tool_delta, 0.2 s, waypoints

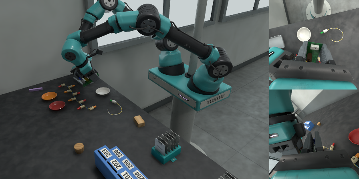R -292 524 1030, 5 3 -100, -86 50 -3, 9. L -209 529 1036, 45 84 30, 30 17 -94, 39. Camera 693, 0 51 86, 100 0 0

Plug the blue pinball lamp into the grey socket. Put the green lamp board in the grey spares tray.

R493497498501499496497 L497500496501497499490
